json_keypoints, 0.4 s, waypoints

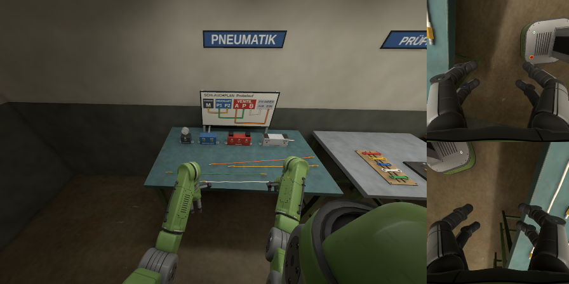R 377 -484 82, 3 3 -100, 97 -24 2, 78, tips 18 -51 147, 18 43 145, -18 43 145, -18 -43 145. L 499 -70 82, 2 -3 -100, -99 13 -2, 78, tips 18 51 147, 18 -43 145, -18 -43 145, -18 43 145. Base. Head -20 39. Camera 114 -32 794, 73 -26 -63, -34 -94 0
{"right": {"points": [373.8, -488.0, 201.6, 329.1, -472.1, 80.9, 424.6, -495.6, 82.5], "thumb": [18.4, -51.2, 146.7], "index": [18.4, 43.2, 144.8], "middle": [-18.4, 43.2, 144.8], "ring": [-18.4, -43.2, 144.8]}, "left": {"points": [496.9, -66.9, 202.3, 450.8, -63.7, 81.2, 548.1, -76.6, 83.6], "thumb": [18.4, 51.1, 146.8], "index": [18.4, -43.0, 144.7], "middle": [-18.4, -43.0, 144.7], "ring": [-18.4, 43.0, 144.7]}, "base": [0.0, 0.0, 0.000], "head": [-0.346, 0.684]}

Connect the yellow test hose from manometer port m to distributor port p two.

{"right": {"points": [422.2, -569.5, 194.7, 389.6, -564.3, 74.4, 457.2, -573.4, 75.1], "thumb": [18.4, -37.0, 137.4], "index": [18.4, 24.5, 131.1], "middle": [-18.4, 24.5, 131.1], "ring": [-18.4, -24.5, 131.0]}, "left": {"points": [490.5, -73.4, 194.9, 458.1, -71.3, 74.6, 525.0, -78.1, 75.3], "thumb": [18.4, 36.5, 137.8], "index": [18.4, -23.8, 130.9], "middle": [-18.4, -23.8, 130.9], "ring": [-18.4, 23.8, 130.9]}}
